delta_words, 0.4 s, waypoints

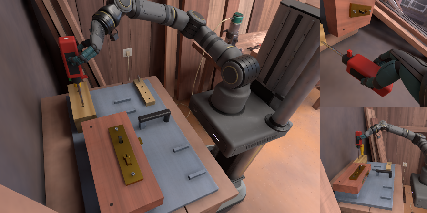R -218 300 490, -83 42 -36, 40 0 -92, 35, tips 16 15 105, 16 63 105, 3 62 105. Base. Camera 1420, 5 69 72, 100 -7 0

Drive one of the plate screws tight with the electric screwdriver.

R right 69 up 33 near 58 tipaway 0 close 14t502537486i501474491m501487495 B500500500
